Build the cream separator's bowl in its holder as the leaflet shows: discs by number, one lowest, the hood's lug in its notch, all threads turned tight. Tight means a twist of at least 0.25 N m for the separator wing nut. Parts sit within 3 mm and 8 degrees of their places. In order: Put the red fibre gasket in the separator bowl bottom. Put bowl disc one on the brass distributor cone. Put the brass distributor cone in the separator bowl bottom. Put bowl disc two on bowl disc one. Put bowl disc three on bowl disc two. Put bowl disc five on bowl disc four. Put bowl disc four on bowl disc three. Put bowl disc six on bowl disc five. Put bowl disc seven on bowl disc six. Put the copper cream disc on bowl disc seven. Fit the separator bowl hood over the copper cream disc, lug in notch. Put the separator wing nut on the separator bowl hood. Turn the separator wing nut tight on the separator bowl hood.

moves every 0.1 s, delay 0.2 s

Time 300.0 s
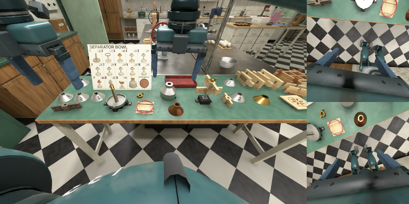C544 R514546322500600500599500485110e580503287 L436541305500600500599500485110e382494253

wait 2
L499500500
L497499500500498499500
L494499500501497498500
L492499501501496497500e494506492
L490499501501496496500e494507490
L489499501501495496500e491510490
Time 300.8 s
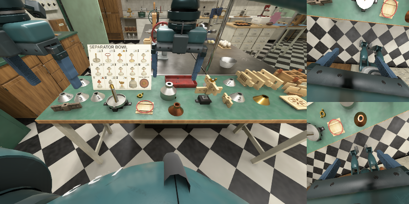C544 R514546322500600500599500485110e580503287 L435541305501600501599499488110e380496253

L488499500501494495500e490513491
L488500500501494494500e489516490
L487501501501494493500e489519490
L487502501500494492500e489521491
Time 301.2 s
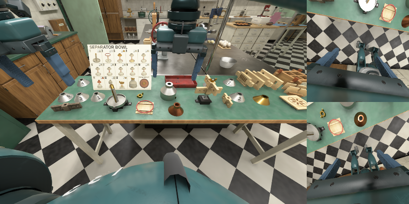C544 R514546322500600500599500485110e580503287 L430541305508600502600492495110e377501248

L489503501500494492500e488523493
L490505501500494491500e489525495
L492507502500495491500e490526496
L494508503499497491500
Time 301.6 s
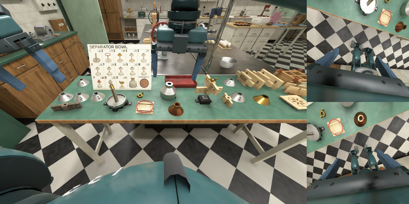C544 R514546322500600500599500485110e580503287 L425542305520598504598480504110e372510245

L497508504499498490500e492529504
L501508505499499490500e493531508
L505509506498501491500e496528514
L509509507498502492500e497527516
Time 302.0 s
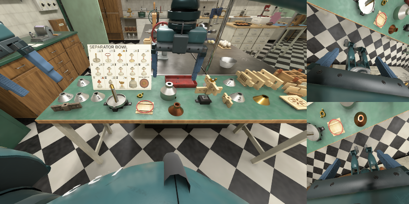C544 R514546322500600500599500485110e580503287 L422545306534594505593466510110e368523244

L512508507498503493500e499525520
L515506508498505494500
L519505509499506496500e504519527
Re499499500 L521504509499507497500e506514529
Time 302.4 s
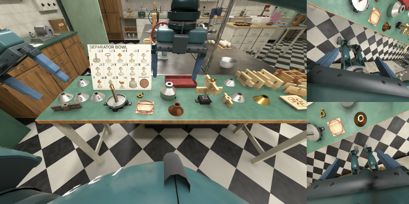C544 R514546322500600500599500485110e580503287 L426549309546589501588454508110e366534251

L523502508499508499500e508508530
Re501498499 L524499508499508501500e510502532
Re500499498 L525499507499508502500e512497530
Re498500499 L523497505501508504500e513494529
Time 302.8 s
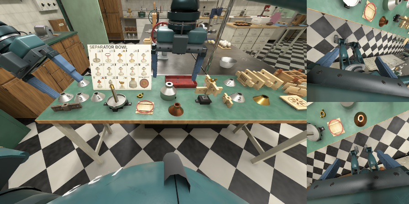C544 R514546322500600500599500485110e580503287 L435551313550587495587450500110e369541264

L522496505501508506500e514490527
L521496505501507507500e514485525
Re501503502 L519495504502506508500e514481522
L516495503503505509500e514479518
